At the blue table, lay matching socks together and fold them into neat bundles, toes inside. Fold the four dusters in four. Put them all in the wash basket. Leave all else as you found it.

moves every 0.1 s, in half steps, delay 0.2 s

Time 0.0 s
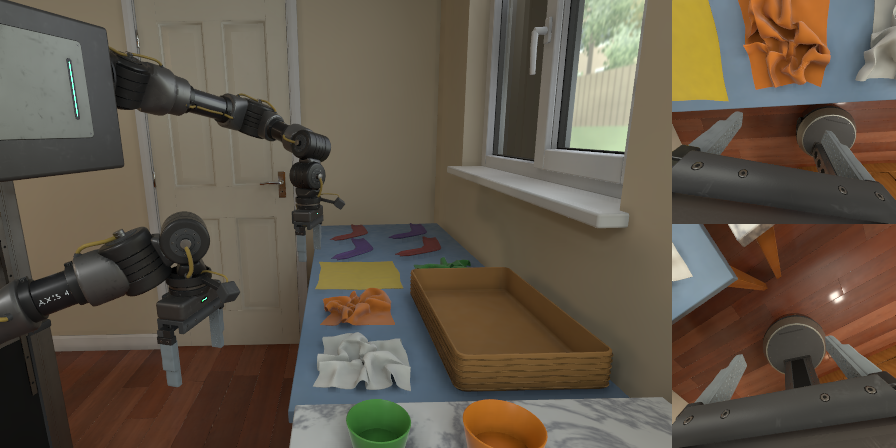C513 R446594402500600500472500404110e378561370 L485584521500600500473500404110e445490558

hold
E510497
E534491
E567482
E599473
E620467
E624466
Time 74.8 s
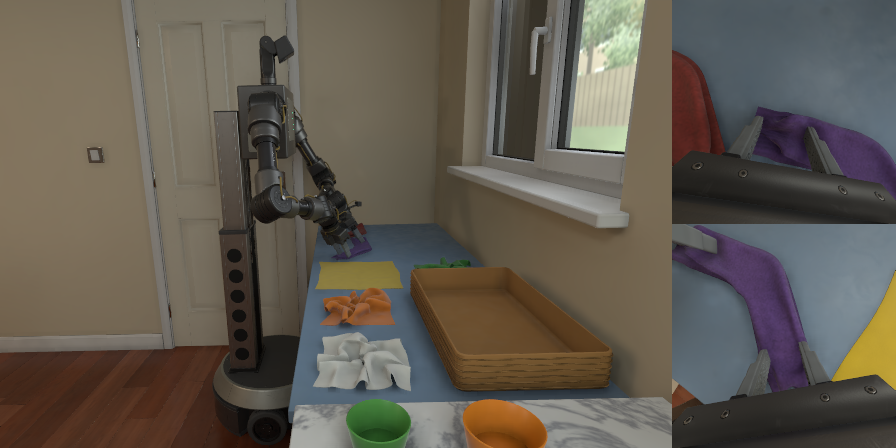C513 R510622645535588533569500427041e453555564 L530622700552585510521499402058e487560769

R502472498 L502472502
R505456491 L504454502
R509450477500502500500 L505446507
R517454458498512500500 L507454511
R525464438498522502500 L509466513
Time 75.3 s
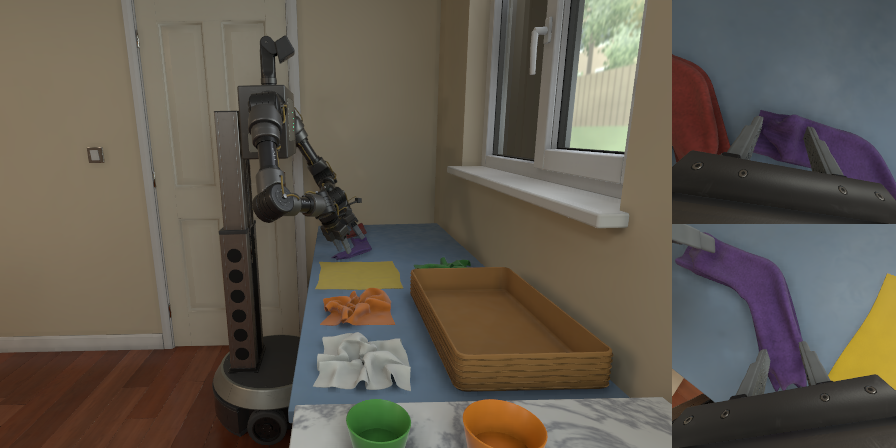C513 R511614643535588533568500427041e456552560 L530614701551585510520500402058e489558771

R528472431498524504500 L510476515
R530478427498522504500 L510476515
R530480427498522504500 L510478515
R528478427498522502500 L510478515
R526480432498520502500 L510482515
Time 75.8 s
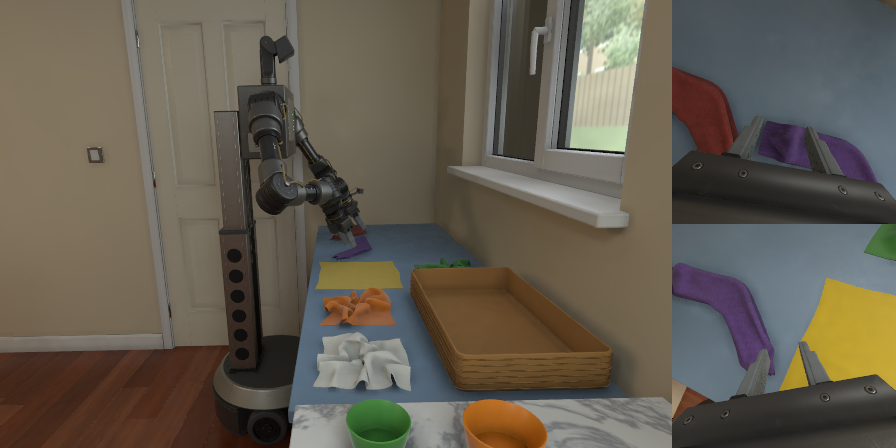C513 R518607627538589525554500416041e460542551 L532607705551585510521500402058e489557775

R520484444500518502500 L509484513
R517488460500512502500 L505488509
R509492473498508502500 L503492506
R506496487
hold
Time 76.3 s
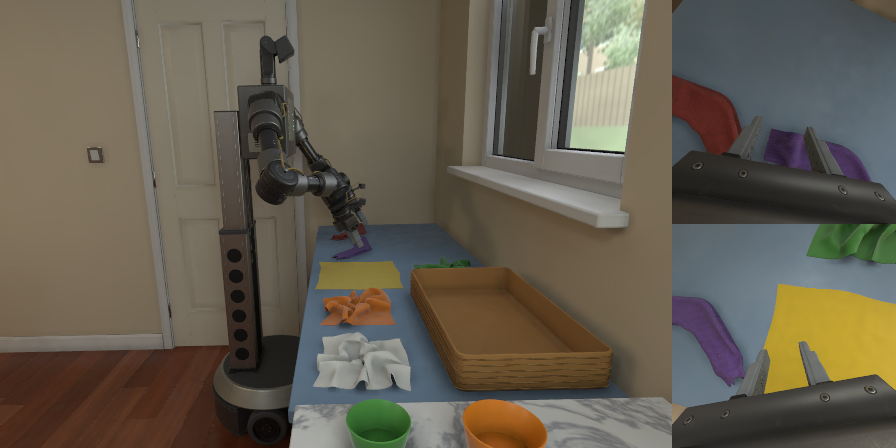C513 R523603613540590518541500409041e461535545 L535603708551585511521500402058e489557777

hold
hold
hold
B499500500
B491500500
B477500501
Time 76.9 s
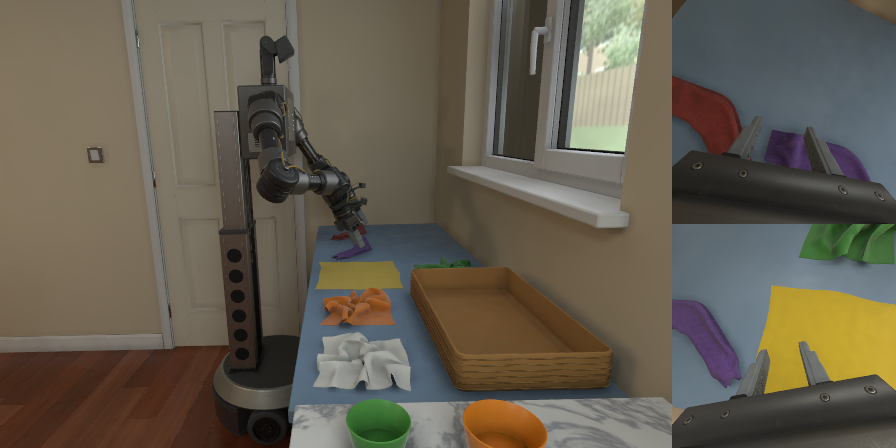C513 R523603612540590517540500408041e461535545 L535603708551585511521500402058e489557777

B461500501
B451500500
B447500500
B450500500
B459500501
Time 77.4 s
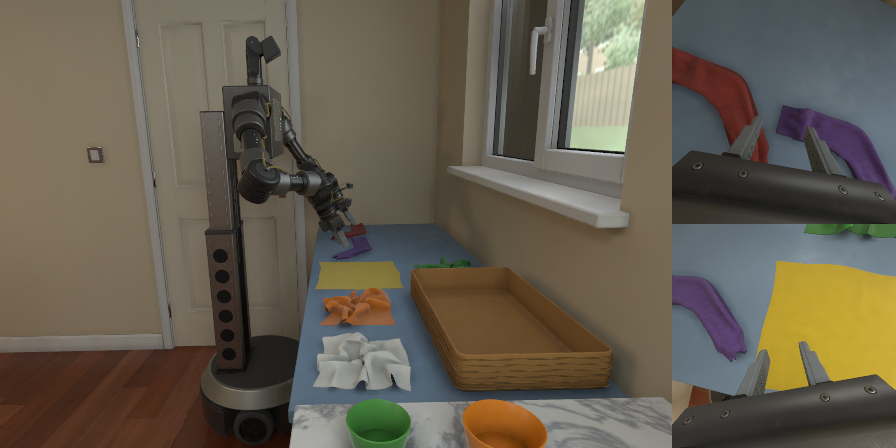C513 R503603611540590517540499408041e441535545 L514602708551585511521500402058e468557777

L510504501 B473500500
B489500500
hold
hold
hold
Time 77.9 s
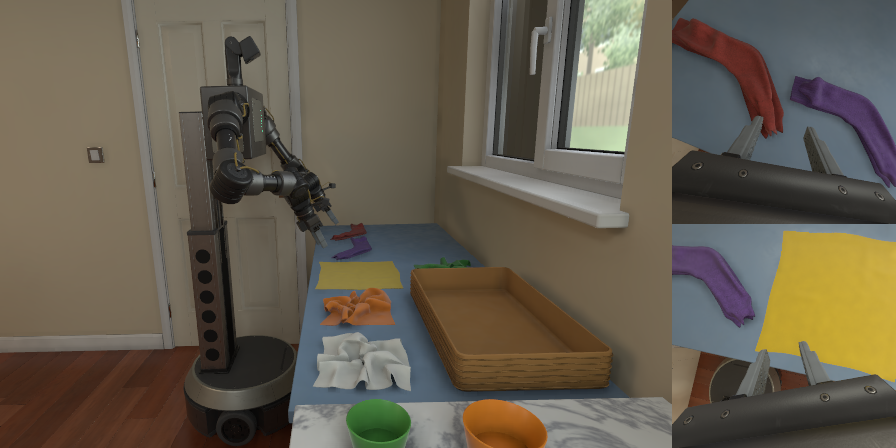C513 R491603611540590517540499408041e429535545 L502602708551585511521500402058e456557777

hold
L496498500500502500492
L500502502502506502500
L502506502504512504500
L502508502505518507500
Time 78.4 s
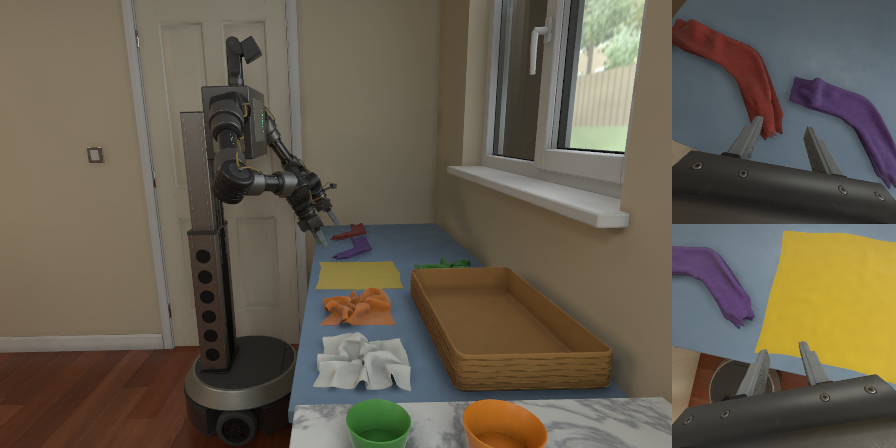C513 R491603611540590517540499408041e429535545 L502603708551585510519500402050e455557777

L498508504507524509500
L498508504509528511500
L498510504509530511500
L500510504509530511500
L499512506509530509500
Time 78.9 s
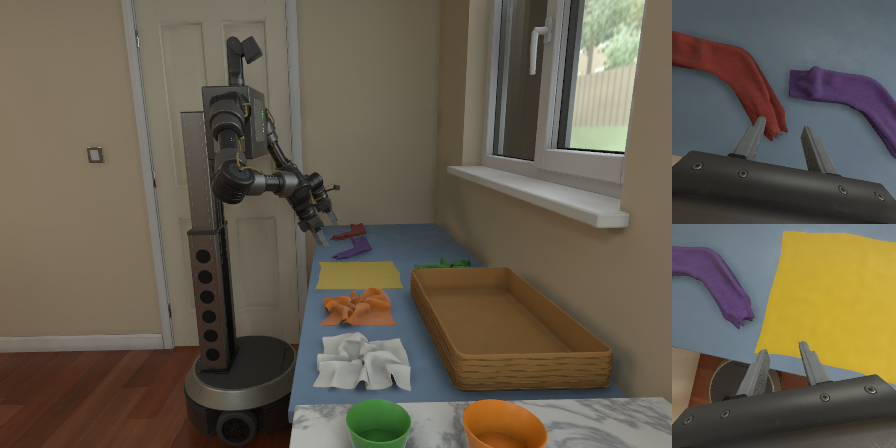C513 R491603611540590517540500408041e429535545 L502605709545589505497507400050e443564774

L499512506509532511500
L499512508509532511500
L497510506509530511500
L499510506509530509500
L499510506509530511500
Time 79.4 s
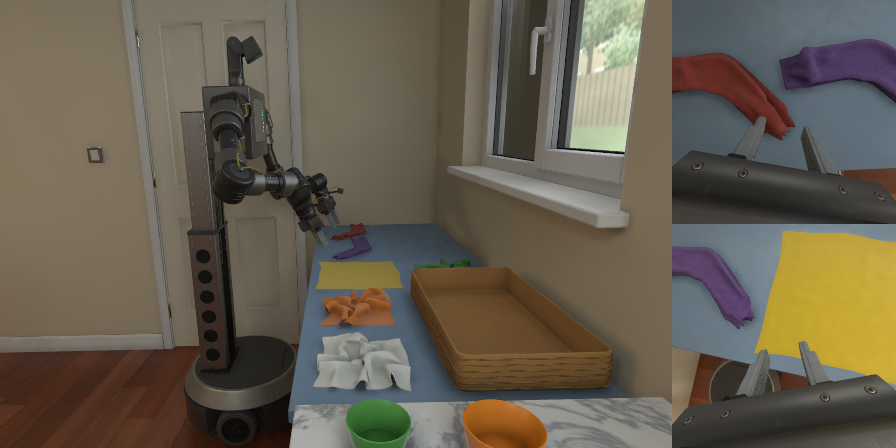C513 R491603611540590517540500408041e429535545 L502608710536593500465514407050e429570765

L499510506509530511500
L497510506509530511500
L497510506509530511500
L497512506511530511500
L497512506511530511500
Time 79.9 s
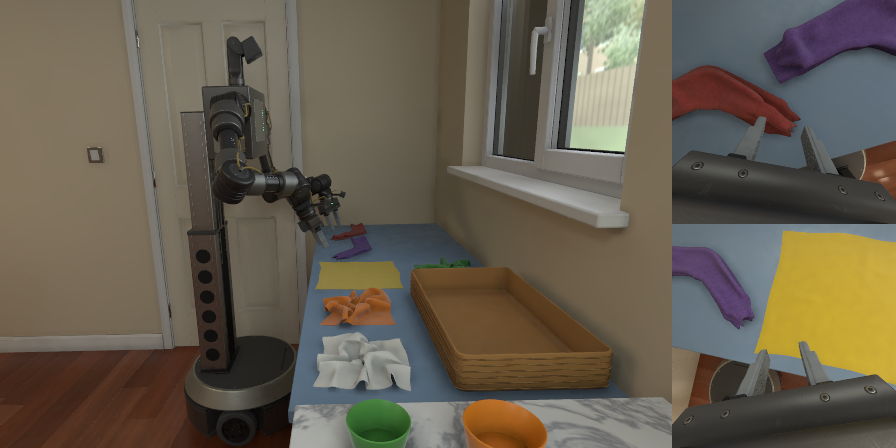C513 R491603611540590517540500408041e429535545 L501611712527596499442515420050e424573755

L499518506509526509500
L499528506505520507500
L500536504504512504500
L500542504
L502536502
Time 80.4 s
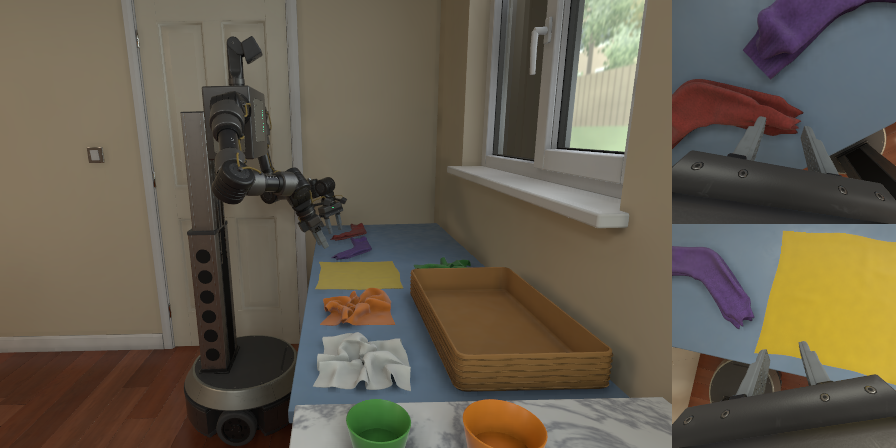C513 R491603611540590517540500408041e429535545 L501617713519598501426515435050e424573751

L500524500
L500510500
L500504500
hold
hold
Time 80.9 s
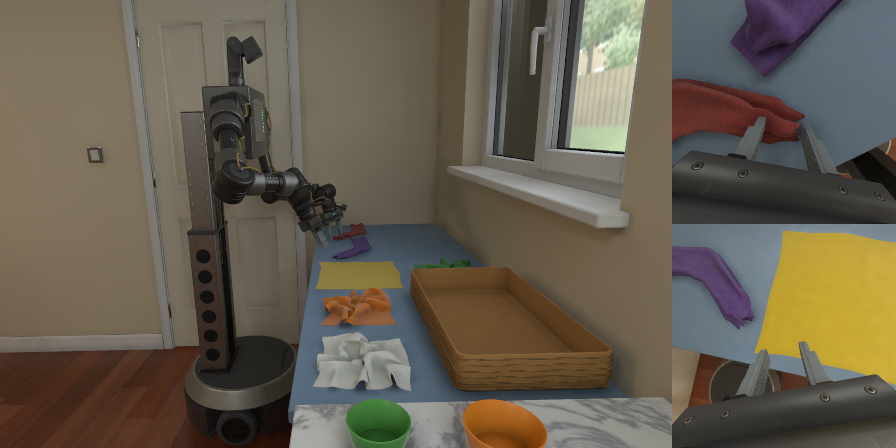C513 R491603611540590517540500408041e429535545 L501623713519598501426515435050e424573752

hold
L500502500
L500504500
L500506500
L500508500
hold
L500506500
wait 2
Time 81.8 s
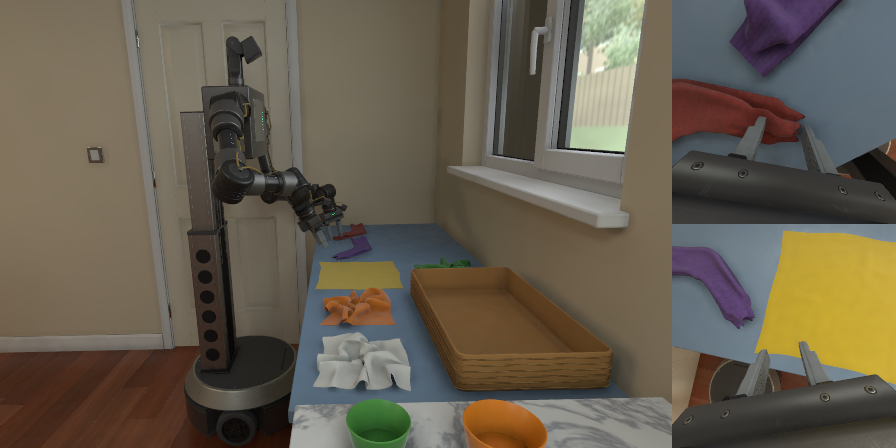C513 R491603611540590517540499408041e429535545 L501623713519598501426515435049e424573752

hold
L500506502500500498490
L504506504500500500490
L507506507500500500490
L509506509500500498490
L509504509
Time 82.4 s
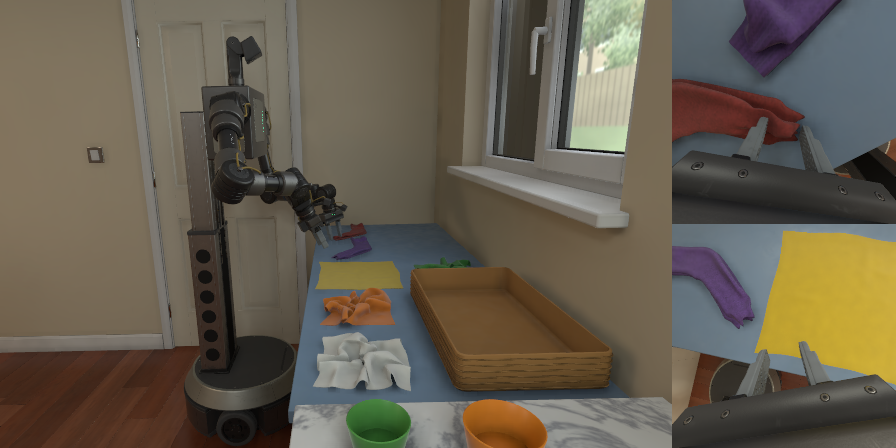C513 R491603611540590517540500408041e429535545 L502623713519598500426514435040e424573751

hold
L504504504502500500497
hold
L502504502
hold
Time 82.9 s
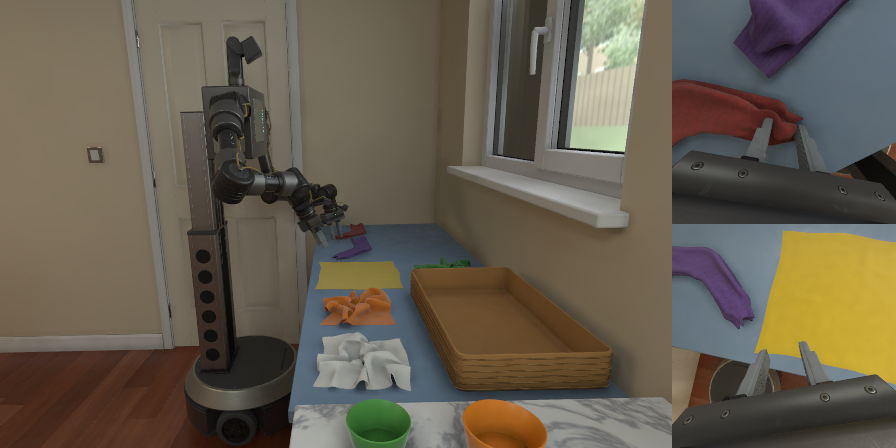C513 R491603611540590517540500408041e429535545 L502623714519598501425515435033e424573751

hold
L504504504500500498490
L505506507500500498490
L507504507500500500495
L507506507
L507506507
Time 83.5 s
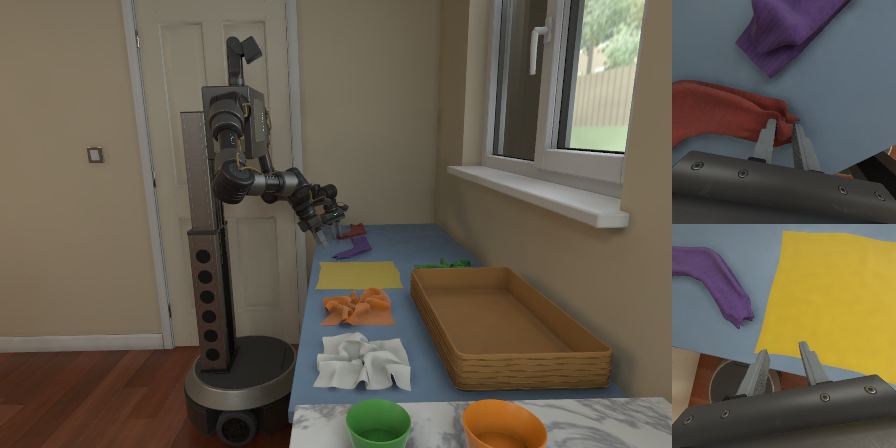C513 R491603611540590517540500408041e429535545 L503623715519598501426515435023e425573751

hold
hold
hold
hold
hold
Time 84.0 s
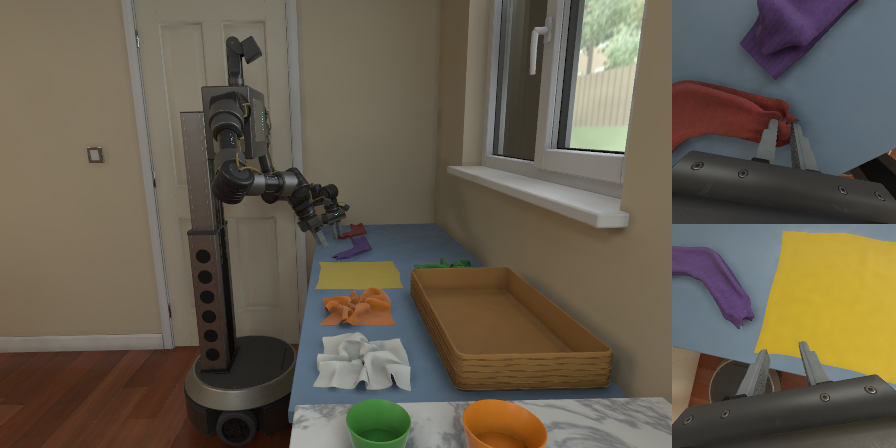C513 R491603611540590517540500408041e429535545 L504623716519598501426515435018e425573751

hold
L500506502500500500491
L502506502500500500491
L500506502500500502495
L502506502500500502495
L502506502500500500495
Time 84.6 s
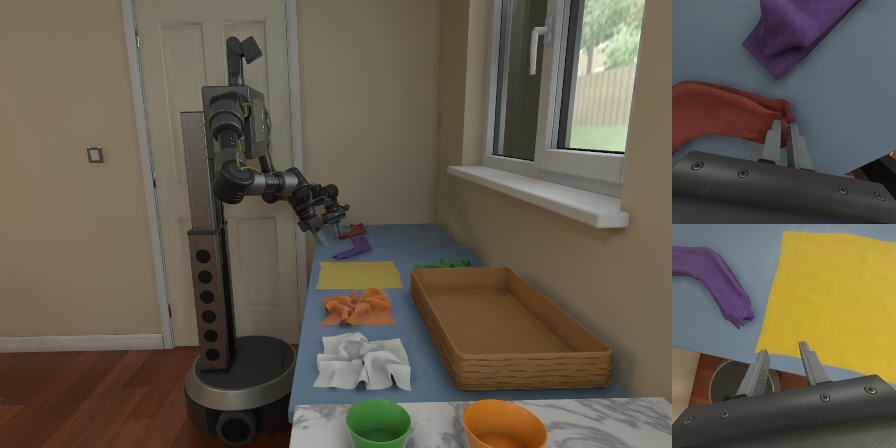C513 R491603611540590517540500408041e429535545 L505623716519598501426515435010e425573752

hold
hold
hold
hold
hold
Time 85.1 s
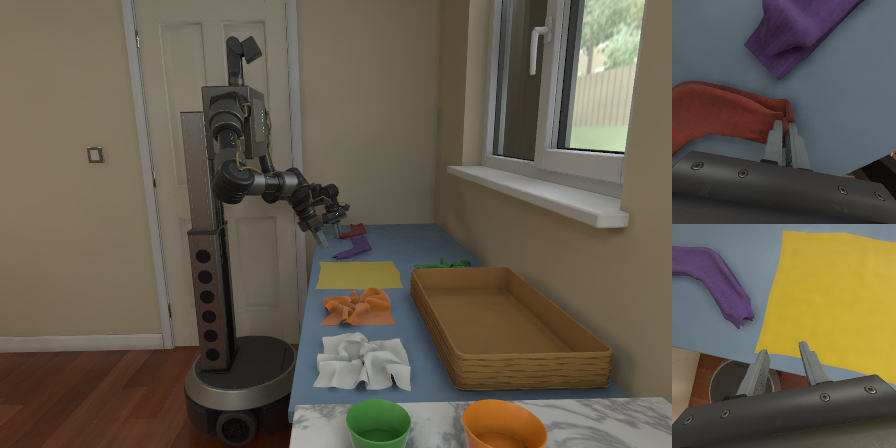C513 R491603611540590517540500408041e429535545 L505623716520598501426516435006e425573752

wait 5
Le497500488
hold
L498506500500500502500
L500500500498500504500
L502492502493498509500
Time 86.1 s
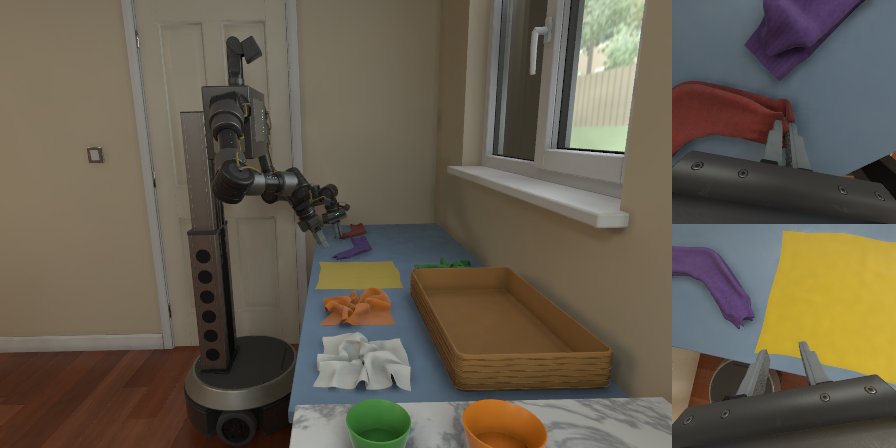C513 R491603611540590517540500408041e429535545 L505623716520598501426515435006e425572750

L503482506486496513500
L507472509484496514500e513496453
L509470511484494514500
L515472512484492514500
L518476518484492514500
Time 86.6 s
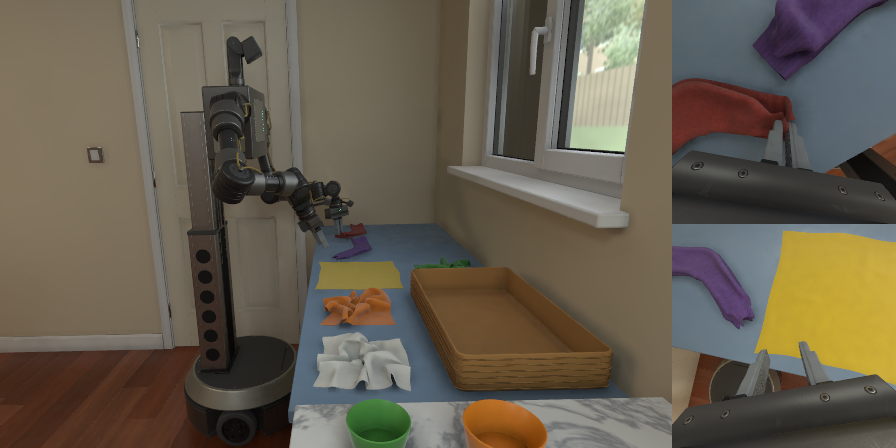C513 R491603611540590517540500408041e429535545 L507617719508599489428498431006e427572741

L518478520486492513500
L516482518489492511500
L511488511491494507500
L505492507496496504500
hold
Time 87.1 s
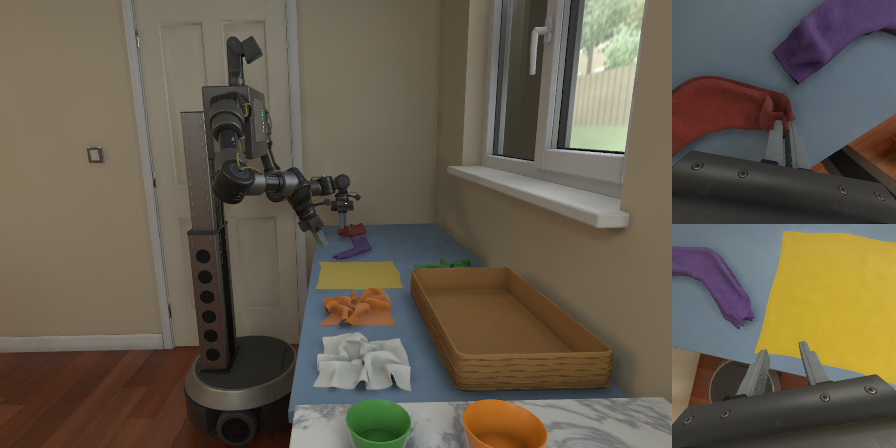C513 R491603611540590517540499408041e429535545 L510613722501598479432485428006e434569735

hold
hold
hold
L504498504498498502500
L509496509496496504500
L515492514493494505500
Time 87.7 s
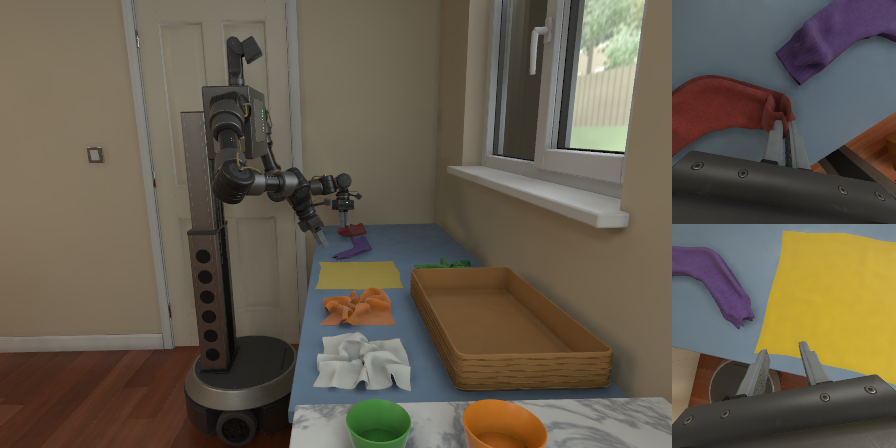C513 R491603611540590517540500408041e429535545 L511613723500598478433484427006e435569735

L516490518491492507500
L518490520489490509500e536488504
L520492522487488509500e539486509
L521496525487488509500
L521498525485488508500
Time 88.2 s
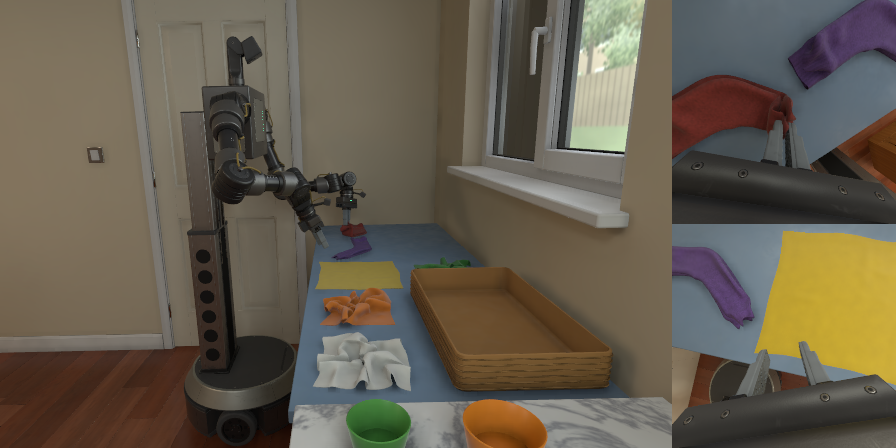C513 R491603611540590517540500408041e429535545 L516610728496595468442472424006e442566735

L521502525485488508500
L521506525485488510500
L520510522483490510500
L518514520483490508500
L516518518483490508500
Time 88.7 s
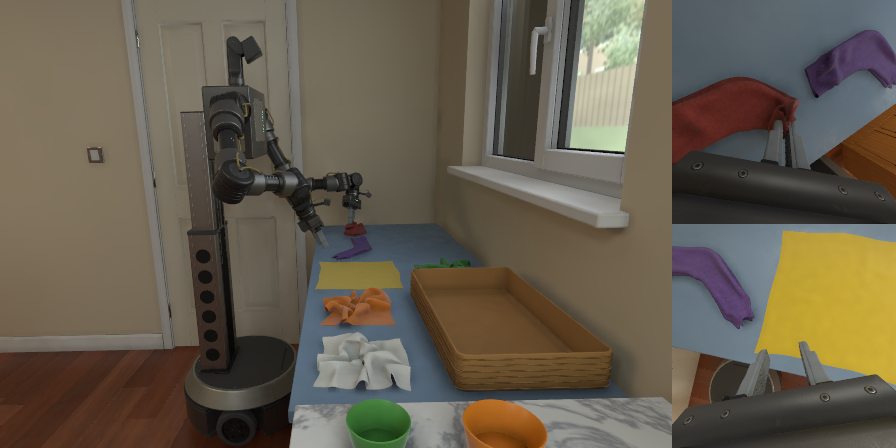C513 R491603611540590517540500408041e429535545 L521612734492588454452456424006e453561735

L512520516483492510500
L509522511483494508500
L505520507485496506490
L504514502489498505500
L502510502494498503500
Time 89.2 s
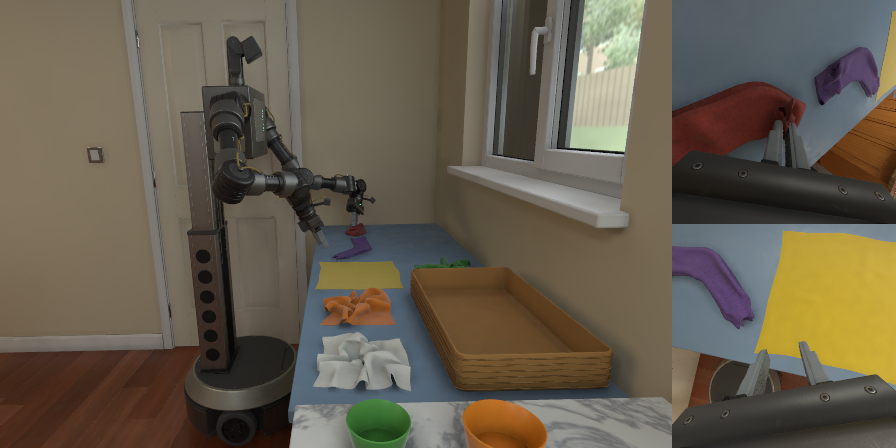C513 R491603611540590517540500408041e429535545 L524617737489580441460442429006e463556737

hold
hold
hold
hold
hold
hold
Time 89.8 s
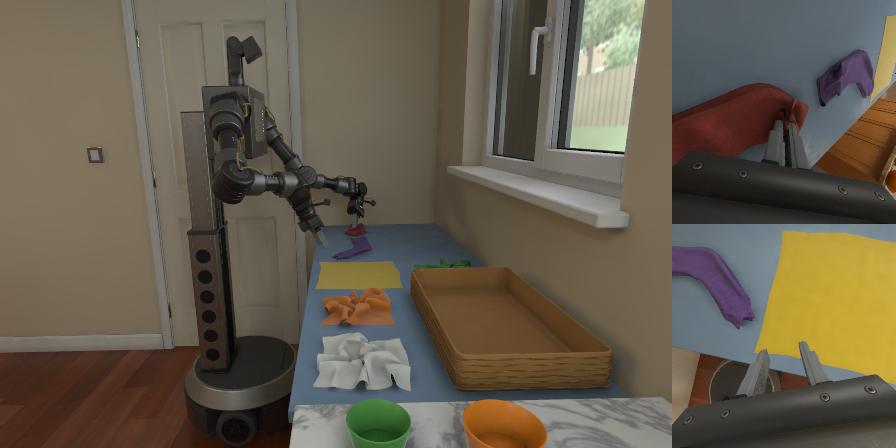C513 R491603611540590517540500408041e429535545 L524618737488579439461440430005e465555738

hold
L501502508
L504504515
L507504523
L509506527
L507504523
L506504517
L503502508
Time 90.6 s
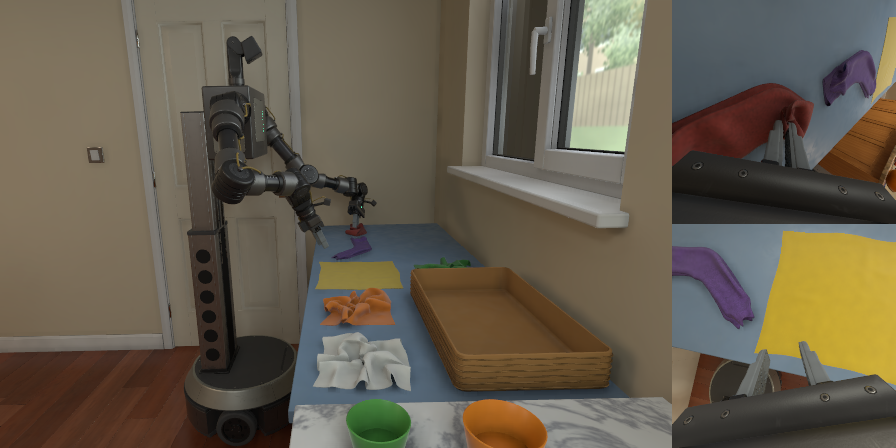C513 R491603611540590517540500408041e429535545 L525619742488578439461440430005e468553743

hold
hold
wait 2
L498500500500500500517
hold
L500500500
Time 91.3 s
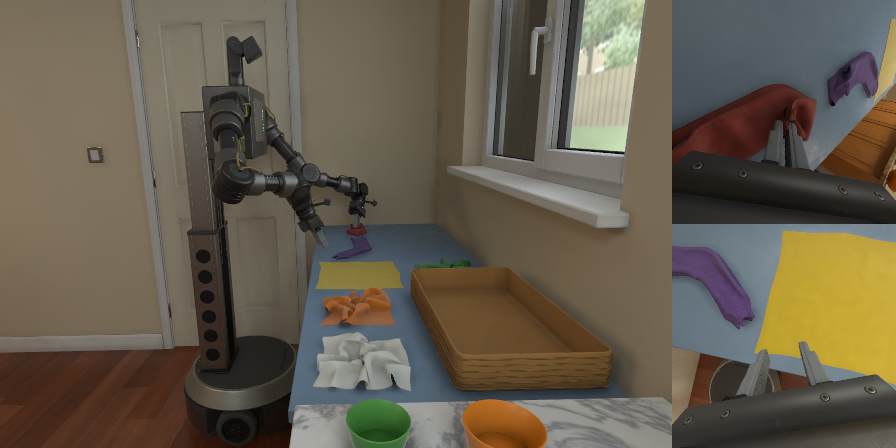C513 R491603611540590517540500408041e429535545 L526619744488579439461440430005e468553744

hold
hold
hold
hold
hold
hold
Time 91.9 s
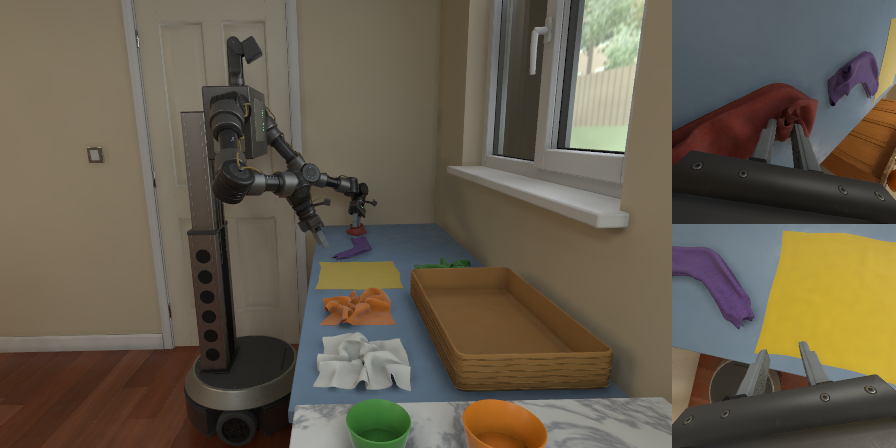C513 R491603611540590517540500408041e429535545 L526620744488579439461440430022e468552744

hold
hold
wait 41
L501490506
L502480514
L503472525502498500500
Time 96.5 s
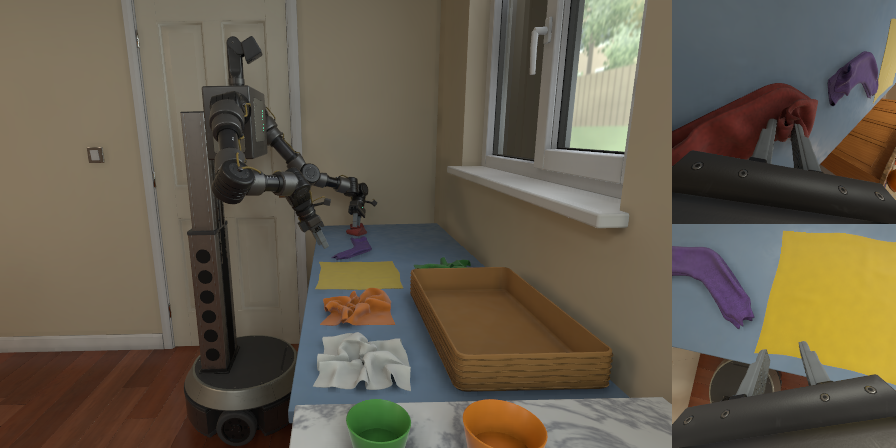C513 R491603611540590517540500408041e429535545 L526618744488579439461440430022e468553744

L503468530502496498500
L504470535509488495500
L502478536513480489500
L500482534516476488500
L498482536516476488500
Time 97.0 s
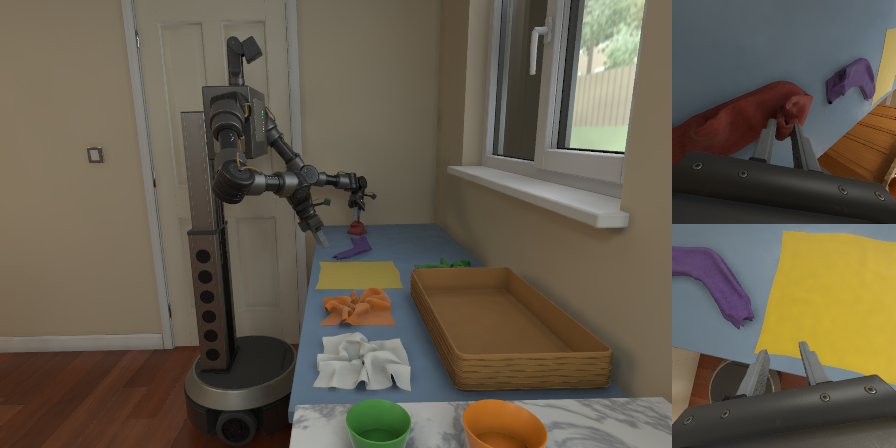C513 R491603611540590517540500408041e429535545 L527612752496582443465446424022e465555744

L500482536516476488500
L500484536516478488500
L500486532513480489500
L499488528511482491500
L500490520509486493500
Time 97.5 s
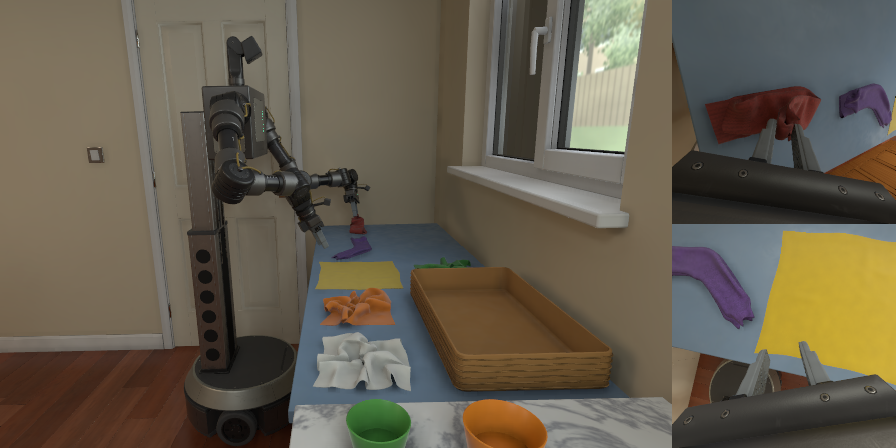C513 R491603611540590517540500408041e429535545 L527607762518589458478462410022e456561742

L498494514506492497500
L501496508504496498500
hold
L500500500
hold
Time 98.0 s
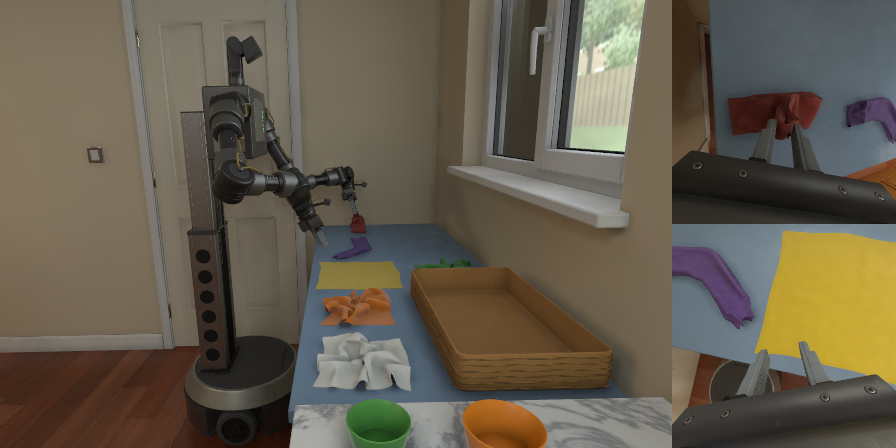C513 R491603611540590517540500408041e429535545 L527606764522590463482466408022e454562742

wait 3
L499500492498502500500
L498500484498504500500
L497502475498506502500
L495502469498506502500
L494502463498508502500
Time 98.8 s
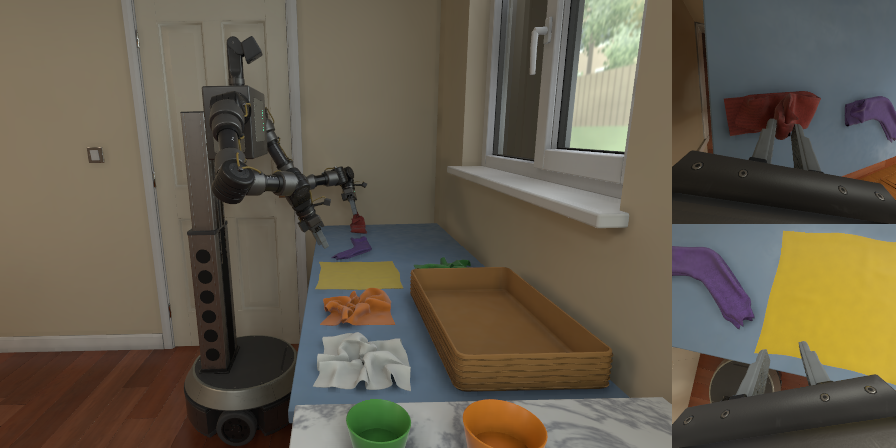C513 R491603611540590517540500408041e429535545 L526606761521590461480465409022e453562740

L494502461496508502500
L495504459496508504500
L495506459496508504500
L495508459496510504500
L495510459494512503500
